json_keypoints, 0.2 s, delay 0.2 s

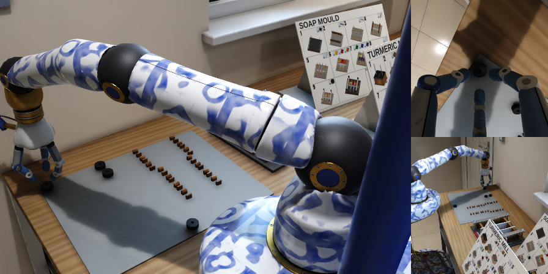R 685 159 56, -1 1 -100, -11 -99 -1, 34, tips 0 -25 147, 21 13 147, -21 13 147. Base. Camera -131 470 662, 57 -62 -54, -73 -68 1
{"arm": {"points": [685.4, 158.3, 176.1, 687.6, 185.9, 56.3, 681.6, 132.5, 55.9], "thumb": [0.0, -25.1, 146.8], "index": [21.3, 12.6, 146.6], "middle": [-21.2, 12.6, 146.7]}, "base": [0.0, 0.0, 0.000]}

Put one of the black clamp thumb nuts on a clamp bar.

{"arm": {"points": [686.5, 158.1, 153.0, 688.7, 185.7, 33.2, 682.7, 132.3, 32.9], "thumb": [0.0, -25.4, 146.9], "index": [21.6, 12.8, 146.7], "middle": [-21.5, 12.8, 146.9]}}
